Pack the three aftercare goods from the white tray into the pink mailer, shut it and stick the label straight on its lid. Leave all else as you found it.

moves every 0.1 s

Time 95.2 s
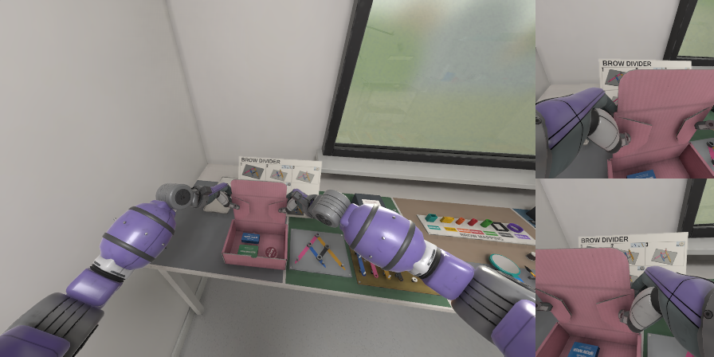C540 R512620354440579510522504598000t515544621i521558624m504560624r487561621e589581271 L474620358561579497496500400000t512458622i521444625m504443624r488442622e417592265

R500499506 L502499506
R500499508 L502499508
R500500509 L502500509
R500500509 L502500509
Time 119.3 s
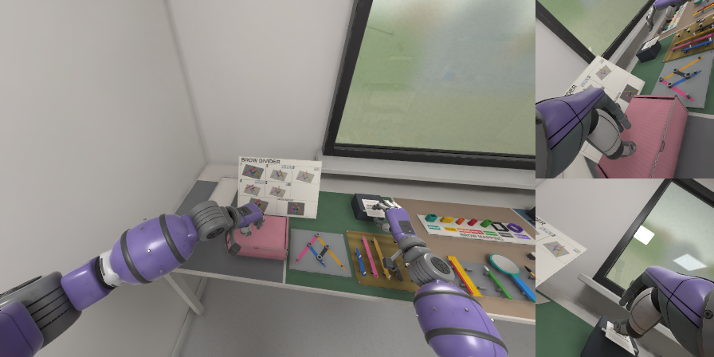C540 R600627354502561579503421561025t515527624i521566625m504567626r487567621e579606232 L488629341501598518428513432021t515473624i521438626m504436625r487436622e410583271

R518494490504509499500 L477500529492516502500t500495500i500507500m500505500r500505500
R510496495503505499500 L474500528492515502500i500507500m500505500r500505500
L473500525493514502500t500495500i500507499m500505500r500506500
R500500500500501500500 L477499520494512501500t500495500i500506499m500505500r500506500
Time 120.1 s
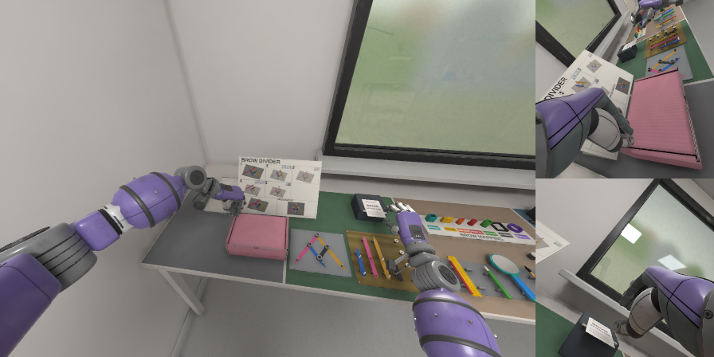C540 R606625351511558581508418557025t515527624i521566625m504567626r487567621e574608231 L472629357501600502410501457000t515462625i521450625m504447626r487449622e413571284

Lt500496500m500501500
Lt500493498i500504499m500502499
Lt501486495i499508497m500504498
Lt501486495i499509497
L499500499t501496499i499503499m500501500
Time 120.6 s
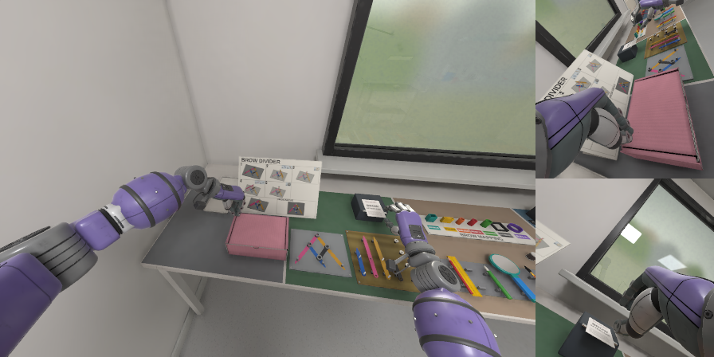C540 R606625351511558581508418557025t515527624i521566625m504567626r487567621e574608231 L472629357500600502410501457000t515458624i521449626m504451625r487449622e413571284

Lt501498499
Li500502499
L500501500
Li500503499
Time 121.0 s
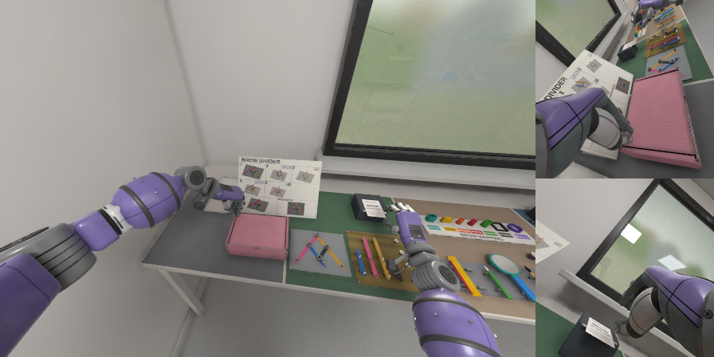C540 R606625351511558581508418557025t515527624i521566625m504567626r487567621e574608231 L471629356500600502410501457000t515459624i521449626m504451625r487449622e413571284

R500501500
R500505501
R500511503
R500520505
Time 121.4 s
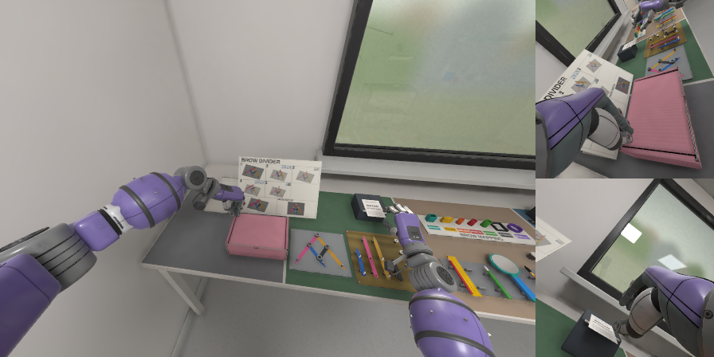C540 R606628352511558581508418557025t515527624i521566625m504567626r487567621e572608232 L471629356500600502410501457000t515459624i521449626m504451625r487449622e413571284

R500527507
R501528511
R502525515
R502517517
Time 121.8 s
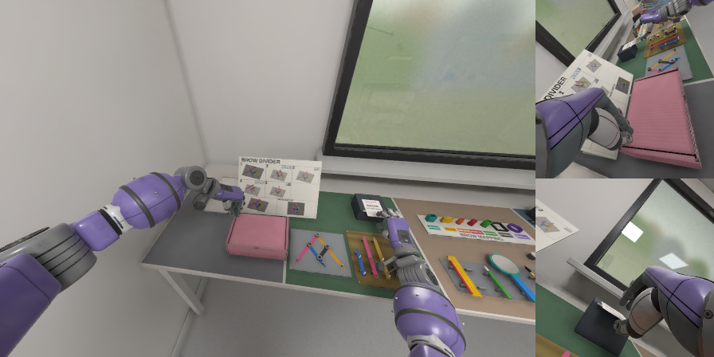C540 R607640357511557581508418557025t515527624i521566625m504567626r487567621e567608244 L471629356500600502410501457000t515459624i521449626m504451625r487449622e413571284

R502511518500500500500
R502505517
R502502516
R502501512
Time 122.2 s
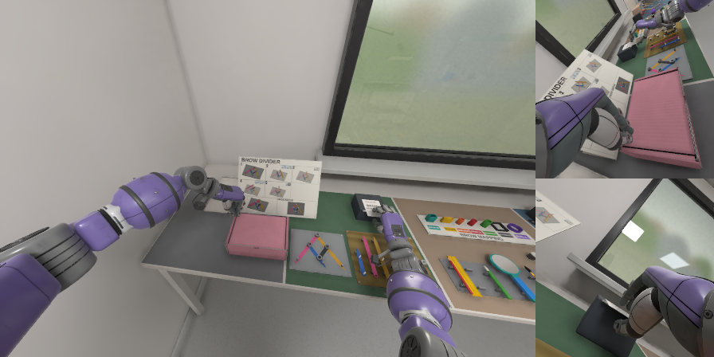C540 R607642364510557581508418556025t515527624i521566625m504567626r487567621e568603255 L471629356500600502410501457000t515459624i521449626m504451625r487449622e413571284

R502500507
R501500503
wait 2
Rt500503500i500497500m500497500r500498500
Rt500505500i500495500m500494500r500496500
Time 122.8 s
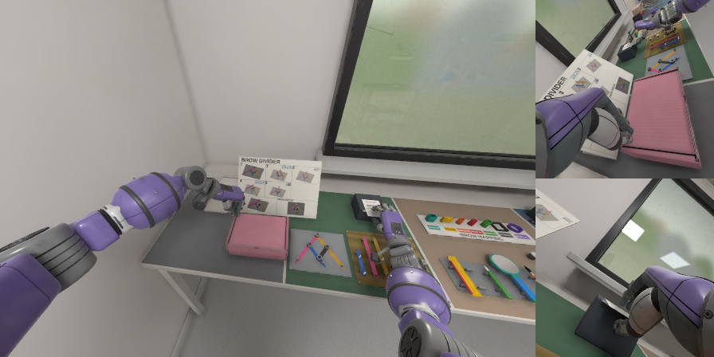C540 R608642366511557581508418557025t515527624i521566625m504567626r487567621e569602258 L471629356500600502410501457000t515459624i521449626m504451625r487449622e413571284

Rt500505500i500495500
Rt500505500i500495500m500494500r500496500
Rt500505500i500495500m500494500r500496500
Rt500505500i500494500m500494500r500496500
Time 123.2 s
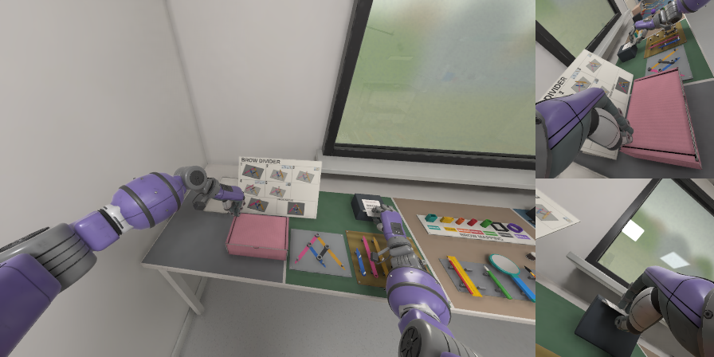C540 R608642365511557581508418557011t515533624i521559626m504559626r487562621e569602258 L471629356500600502410501457000t515459624i521449626m504451625r487449622e413571284

Rt500505500i500494500m500494500r500496500
Rt500505500i500494500m500499500r500496500
Rt500506500i500494500m500499499r500496500
Rt500504499i500497499m500496498r500493500
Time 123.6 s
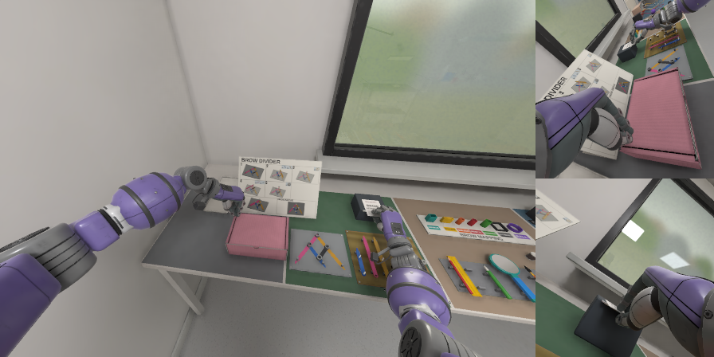C540 R608642365511557581508418557005t515536625i521555626m504556627r487557621e569602257 L471629356500600502410501457000t515459624i521449626m504451625r487449622e413571284

Rt501508497i500494497m500495498r500491500
hold
Rr501499500
Rr501497499
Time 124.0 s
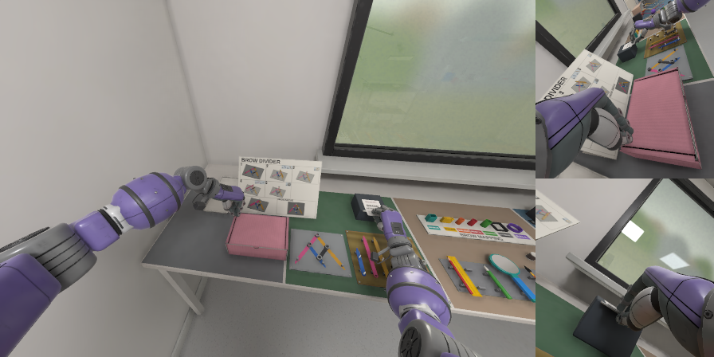C540 R608641366511557582507418556001t515538624i521554625m504554625r487551622e569602257 L471629356500600502410501457000t515459624i521449626m504451625r487449622e413571284

Rt501508497i499494498m500496499
Rt501509497
Rt501510497i499493498
Ri500492497m501496498r501496498
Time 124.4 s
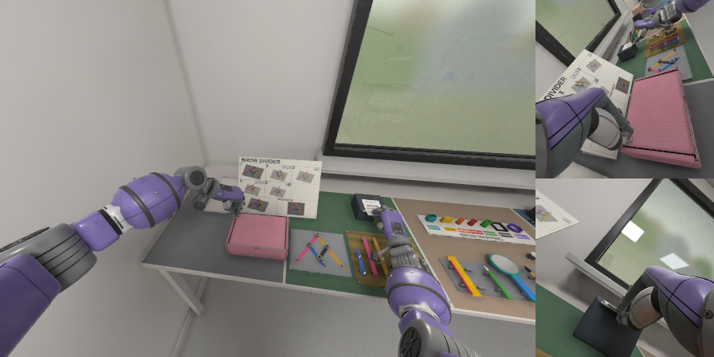C540 R608641366511557582507418556000t515539624i521553626m504554626r487551622e569602258 L472629356500600502410501457000t515459624i521449626m504451625r487449622e413571284

R500501500t501511497m501495498
R499498499
R499493498
R499487497
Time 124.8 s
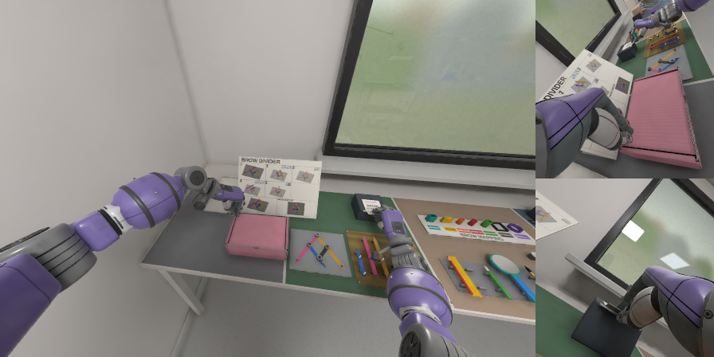C540 R608640365511557581507418557000t515540624i522552625m505553626r488551622e568603255 L471629356500600502410501457000t515459624i521449626m504451625r487449622e413571284

R499478494t501511496i499492497e504508477
R500471493
R499469492m500496498r500501500
R499470492
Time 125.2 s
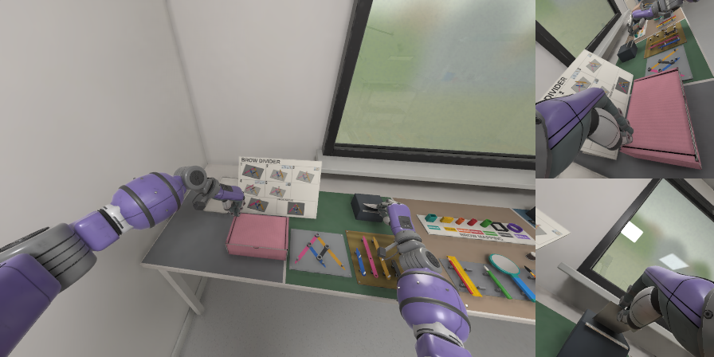C540 R608630363511558581508418557000t515541624i522552625m505553626r488548620e571606245 L471629356500600502410501457000t515459624i521449626m504451625r487449622e413571284

R499476494
R499484496 L500500500
R500492498
R500498500
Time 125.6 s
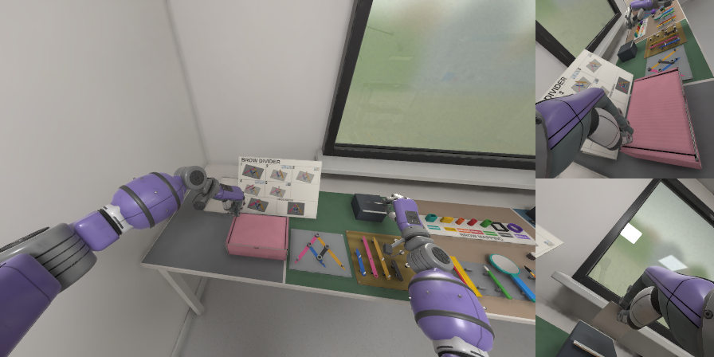C540 R607621360511558581508418557000t515541624i522552625m504553626r488549621e577606239 L471629356500600502410501457000t515459624i521449626m504451625r487449622e413571284

hold
hold
R493498499499499500500
R484496498498498502500
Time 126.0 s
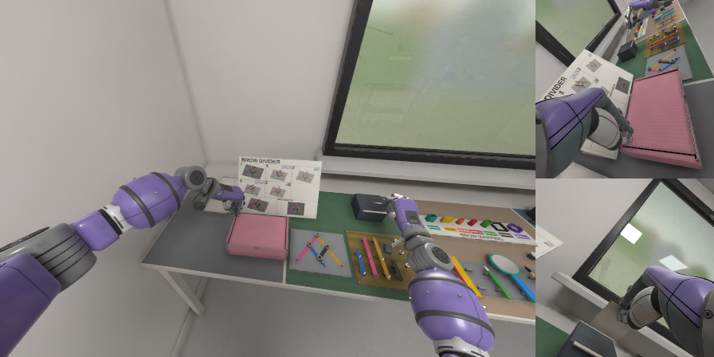C540 R607621361510557581508418557000t515541624i522552625m504553626r488549621e577605238 L471629356500600502410501457000t515459624i521449626m504451625r487449622e413571284

R471492497496496503500
R460490497494495504500
R453490496494494505500e547473492
R450492494494494505500e534476500
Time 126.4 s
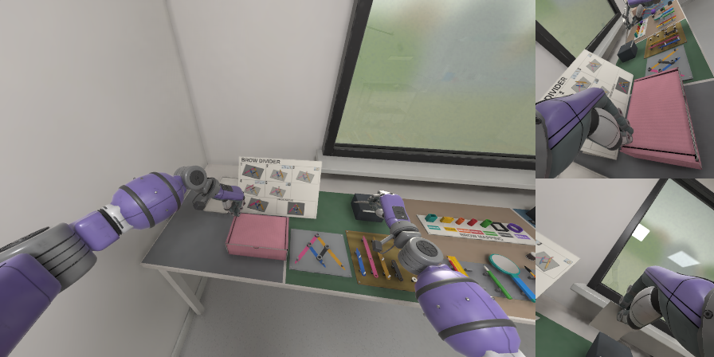C540 R593617359503563578508422563000t515541624i522552625m504553626r488549621e593598233 L471629356500600502410501457000t515459624i521449626m504451625r487449622e413571284

R447492494494494503500e523481506
R448492494495495501500
R448494494496496500500
R447493495497496499500
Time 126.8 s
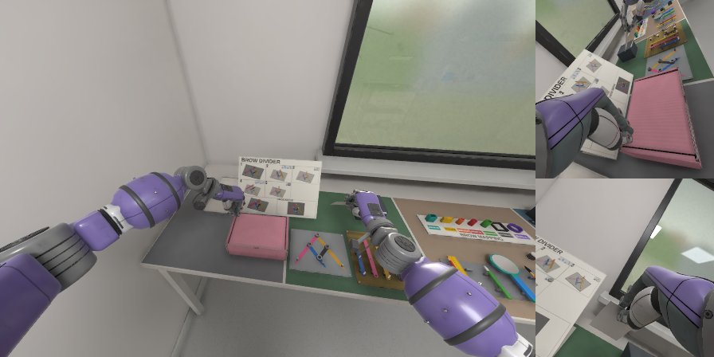C540 R567614356495569572506428569000t515541624i522552625m504553626r488549621e600592236 L471629356500600502410501457000t515459624i521449626m504451625r487449622e413571284

R446494495498496498500e489507514
R446495495499497497500e482512513
R446497494500498496500e476515512
R447498494501498495500e472516511
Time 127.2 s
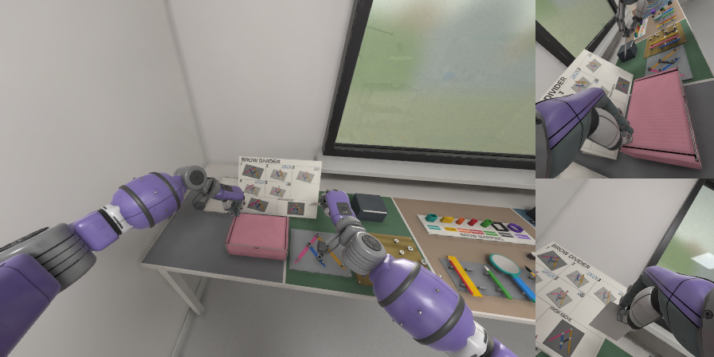C540 R544612353495571570500430571000t515541624i522552625m504553626r488549621e593596242 L471629356500600502410501457000t515459624i521449626m504451625r487449622e413571284

R447500494501498495500e467517509
R446502493502500495500i498491497r500501500e462518508
R447504492504501496500e458518504
R446507491504502497500
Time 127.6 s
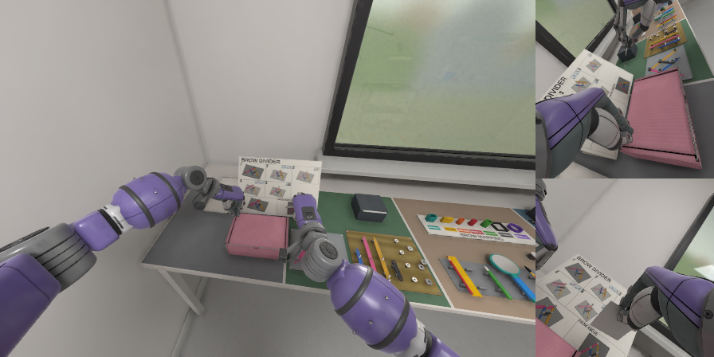C540 R521613350500569573494427569000t515541624i520551625m504552625r488550621e576604245 L471629356500600502410501457000t515459624i521449626m504451625r487449622e413571284

R449510490505504499500
R450514489507506500500
R452516488508507502500
R459515489508507503500
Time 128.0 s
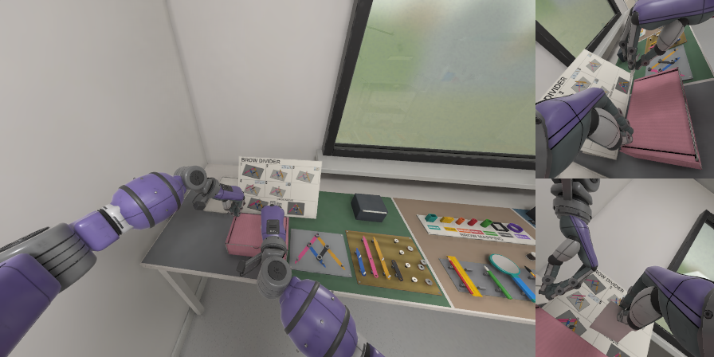C540 R500618346506562579500421562000t515541624i520551625m504552625r488550621e555610243 L471629356500600502410501457000t515459624i521449626m504451625r487449622e413571284

R470513491507505503500
R482508494505504502500
R492504498
hold
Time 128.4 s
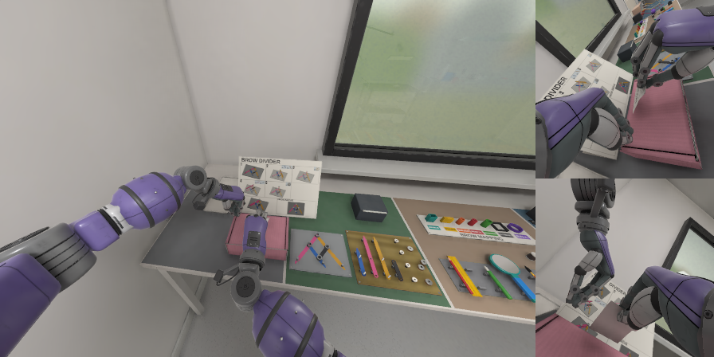C540 R491622344509556582506417556000t515541624i520551625m504552625r488550621e544610243 L471629356500600502410501457000t515459624i521449626m504451625r487449622e413571284

R500500500500500501500
hold
R501500500500500500500
hold
hold
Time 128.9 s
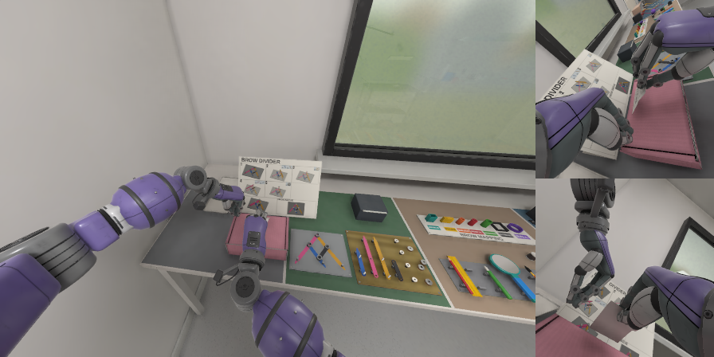C540 R491622344509556582506417555000t515541624i520551625m504552625r488550621e544610243 L471629356500600502410501457000t515459624i521449626m504451625r487449622e413571284

R500503501
R500507501
R500511500
R500514498
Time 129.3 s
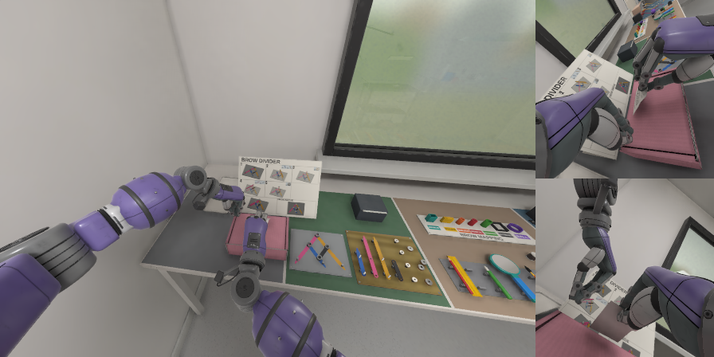C540 R491624344509556582506417555000t515541624i520551625m504552625r488550621e544610243 L471629356500600502410501457000t515459624i521449626m504451625r487449622e413571284

R500515495 L502500500
R499516492e501500499 L506501500
R499516491e501500499 L515502500
R500514493 L524504500
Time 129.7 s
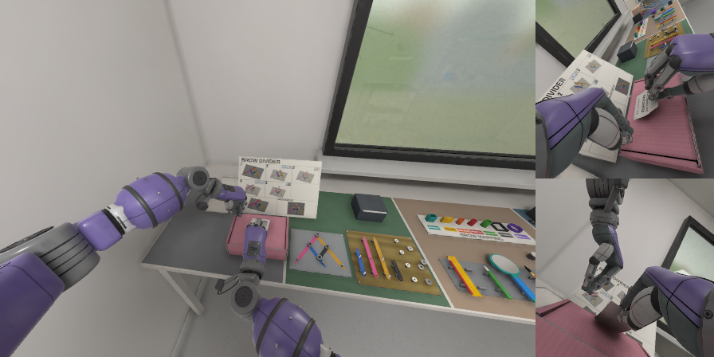C540 R491631341509556583506417555000t515541624i520551625m504552625r488550621e544610243 L475629356500600502410501457000t515459624i521449626m504451625r487449622e415571285

R500512495 L532506499
R500507498 L534508499
R499503499 L531511499
L523512499
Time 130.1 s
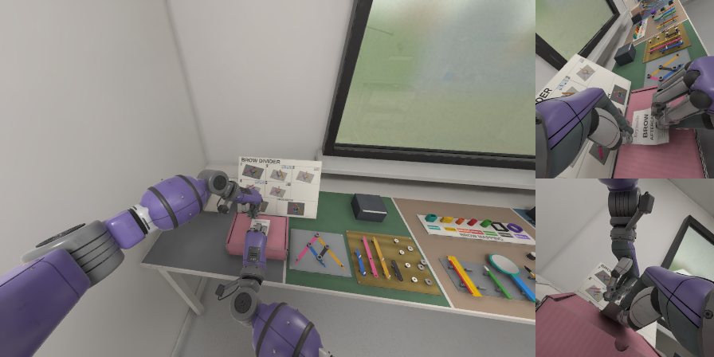C540 R490634340509556583506417555000t515541624i520551625m504552625r488550621e544610242 L488633356500600502410501457000t515459624i521449626m504451625r487449622e423574287

L516513498
L509513499
L504512499
L501509500
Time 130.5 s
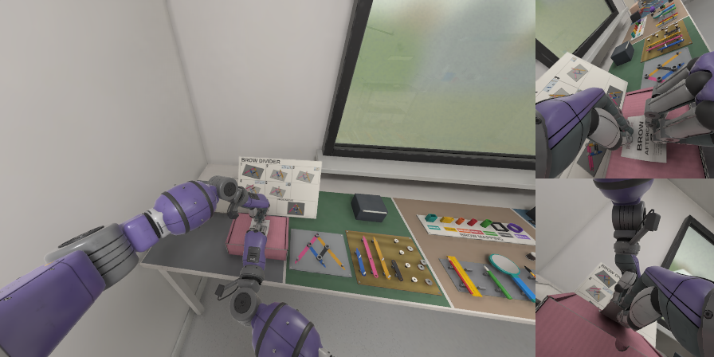C540 R490634340509556582506417555000t515541624i520551625m504552625r488550621e543610242 L493638356500600502410501457000t515459624i521449626m504451625r487449622e428577288

L500506500
Rm500497499r500501500 L499507500t501489496i499506498m500502499
Lt502480492i499511495m500504497
Lt502478491i498512494m500505497
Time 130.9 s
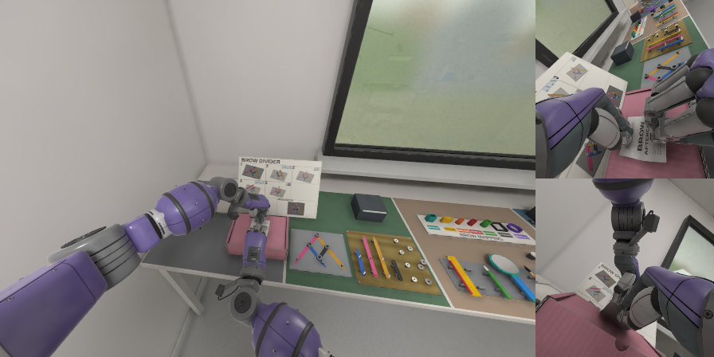C540 R490635340509556582506417555000t515541624i520551626m504552626r488551621e544610243 L493638356501600502410502457000t515458624i521450625m504452624r487449622e428577288

hold
Lm501504498
Rt501507497i500493497m500498499
Rt500502499i500498499m500499500
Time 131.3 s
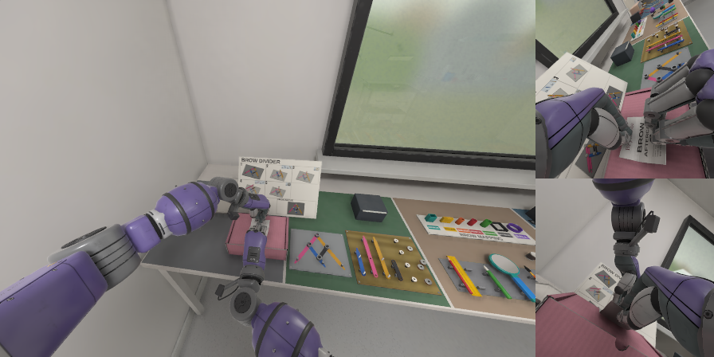C540 R490635340509556582506417555000t515541624i520551625m504552626r488551621e543610243 L493638356501600502410502457000t513457623i519450625m504451624r487449622e428577288

Rt500499500i500501500m500501500
Rt500499500i500502500m500502500r500502500 Li501512495
Rt500498500i500502500m500503500r500503500
Rt500498500i500503500m500503500r500504500
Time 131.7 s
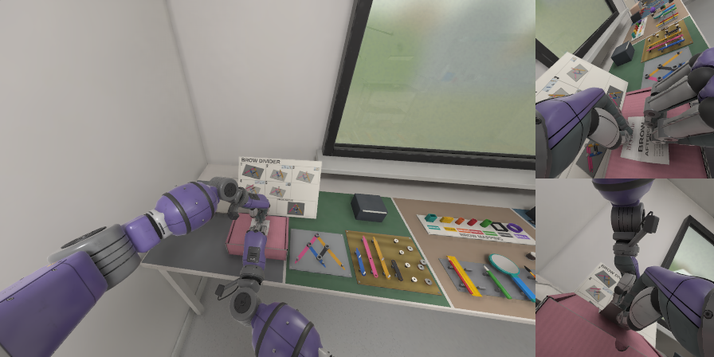C540 R490634340509556583506417555000t515539624i520553625m504553626r488552621e543610242 L493638356501600502410502457000t513456623i520450625m504451624r487449622e428577288

Rt500494500i500507500m500507500r500506500
Rt501492500i500507500r500507501 Lt504482492
Rt501491500
Rt501493500r499504501
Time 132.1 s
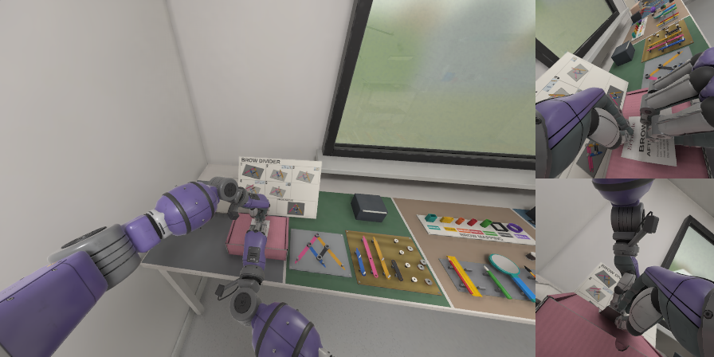C540 R490635340509556582506417555015t515531624i520560625m504561626r488560621e543610242 L493638356501600503410502456000t514456623i521450625m504451624r487449622e428577288

hold
R500500500i501500500
Rt500500501
Rt500501501
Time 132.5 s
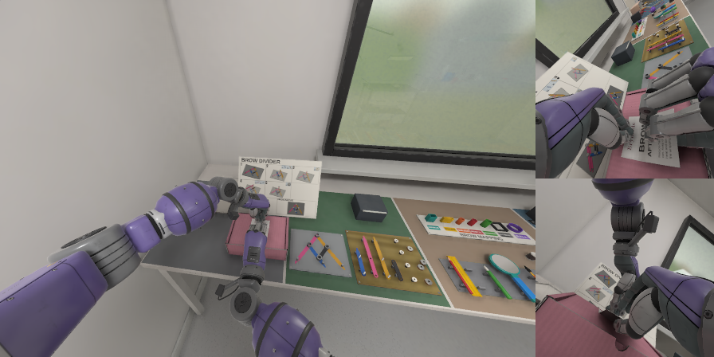C540 R490635340509556583506417555019t515527624i521561625m504561626r487562622e544610242 L493638356501600503410502456000t514456623i521450625m504451625r487449622e428577288

Rt500502501
Rt500503500
hold
R500500500t500502500
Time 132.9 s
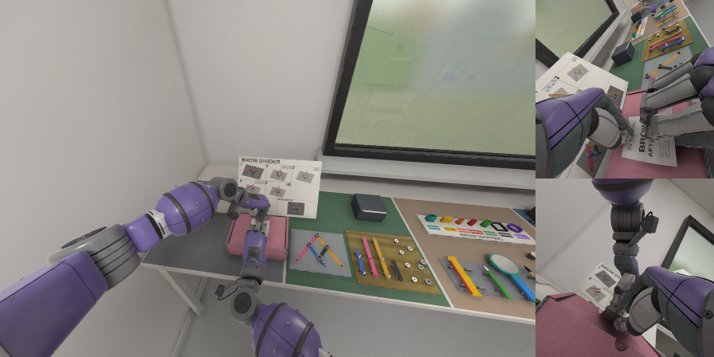C540 R490634340509556582506417555017t515529625i521561625m504561626r487562622e544610242 L493638356501600503410502456000t514456623i521450625m504451625r487449622e428577288

R500500499t500502500
R500500498
R500500497t500501499
R499500497t500501499
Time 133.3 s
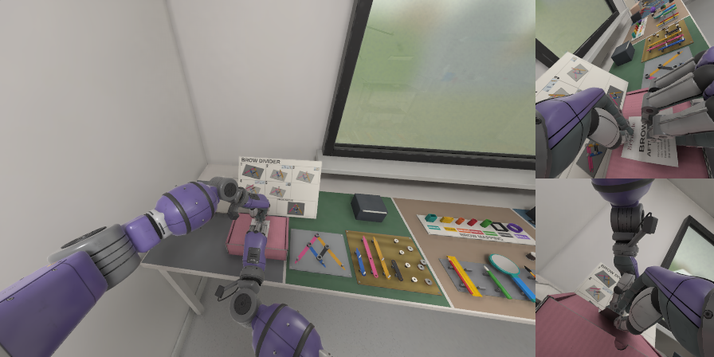C540 R490634339509556582506417555015t515531625i521561625m504561626r487562622e544610242 L493638356501600502410502457000t514456623i521450625m504451624r487449622e428577288

R499500497
R499500496
R499500496
hold
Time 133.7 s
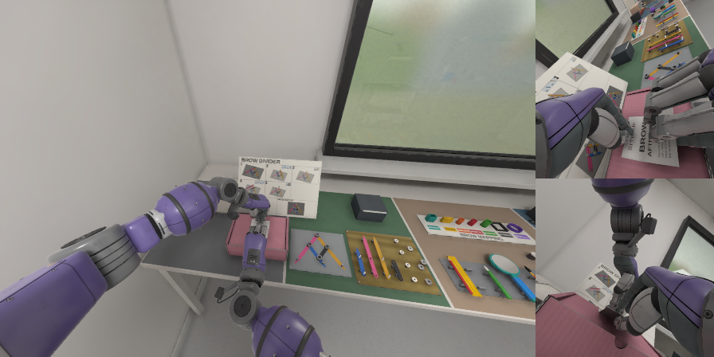C540 R490635338509556583506417555014t516532624i521561625m504561626r487562622e544610241 L493638356501600502410502457000t514456623i521451625m504451624r487449622e428577288

hold
Rt499501500
hold
hold
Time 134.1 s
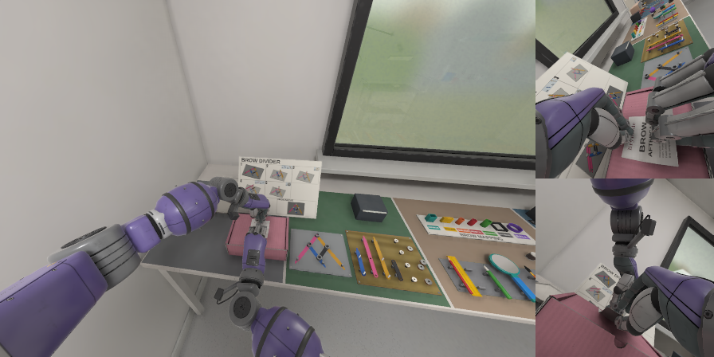C540 R490634338509556583506417555014t515532624i521561625m504561626r487562622e544610241 L493638356501600502410502457000t514456623i521451625m504451624r487449622e428577288

hold
hold
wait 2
R499500498
R500500494
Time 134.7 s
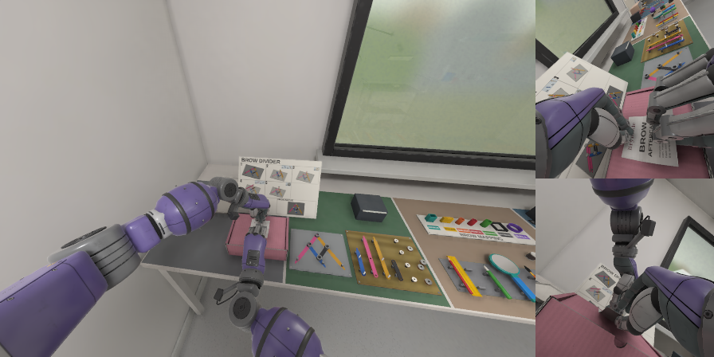C540 R490634337509556583506417555013t515533624i521561625m504561626r487562622e544611241 L493638356501600502410502457000t514456623i521451625m504451624r487449622e428577288

R502498487 L498506499
R505496481t500497500i500503500m500503499r500503500 L498504499
R513492474500499500500t500496500i500504500m500504499r500504500 L498501497
R521488470t500497500i500503500m500503500r500502500e531503475 L498497495
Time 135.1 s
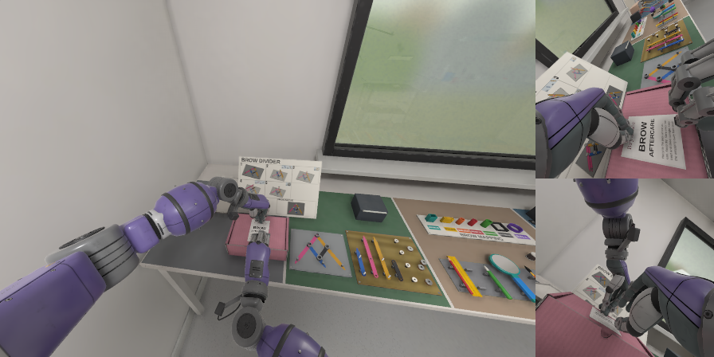C540 R494632327508556582506417556019t515530624i521564625m504564625r487565622e549612233 L493638355501600502410501457000t514456623i521450625m504451625r487449622e428577288

R527485468500499500500t500494500i500506500m500506500r500506500e537500474 L498494489
R528485470500499500500t500497500i500503500m500503500r500503500 L498493484
R522488477t500495500i500505500m500505500r500505500 L498499483
R515493485 L498505485
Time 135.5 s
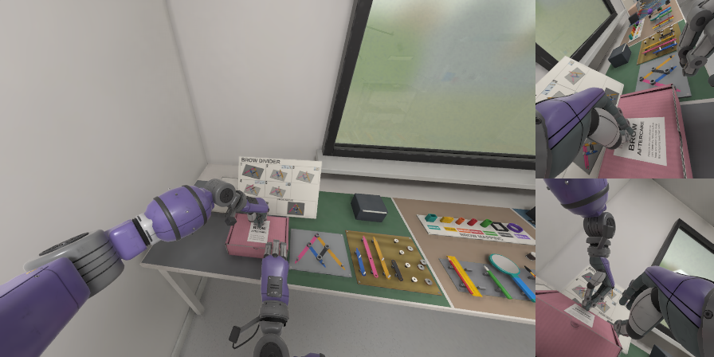C540 R504626316507556582505417556028t514525624i521568625m504569625r487569622e563611223 L492637349500600502410501457000t514456623i521450625m504451625r487449622e422577285

R507497493 L499507491
R502499498 L499508497e499500499
L500507499t503489496i499508497m500503499
L499505500t501499499i500502499m500499500
